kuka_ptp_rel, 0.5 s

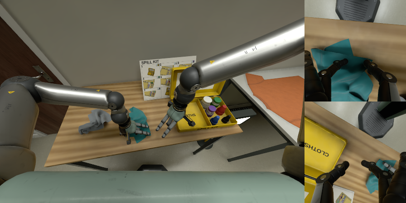R joints 120 25 -126 131 -56 7 57, 390 -117 130, 1 1 -100, -67 75 1, 29, tips 0 -24 145, 23 103 129, 0 23 146, -23 101 130. L joints 83 37 -106 128 -72 -17 98, 359 126 21, 1 -7 -100, -17 98 -7, 38, tips 0 30 145, 23 -103 129, 0 -26 146, -23 -102 130. Torso joints 777. Base. Head 0 52. Camera 130 0 647, 61 0 -79, 0 -100 0

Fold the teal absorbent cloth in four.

R: PTP_REL {A1 0.01, A2 0.01, A3 0.01, A4 0.06, A5 0.00, A6 -0.03, A7 0.04}
R: GRIP(29.8)
L: PTP_REL {A1 0.50, A2 -2.95, A3 -0.26, A4 -1.28, A5 -3.35, A6 0.75, A7 7.00}
L: GRIP(28.6)
L: SET_thumb({thumb_x 0.0, thumb_y -10.8, thumb_z -2.9})
L: SET_index({index_x 0.0, index_y 1.2, index_z -0.2})
L: SET_middle({middle_x 0.0, middle_y 5.3, middle_z -0.6})
L: SET_ring({ring_x 0.0, ring_y -0.1, ring_z -0.4})
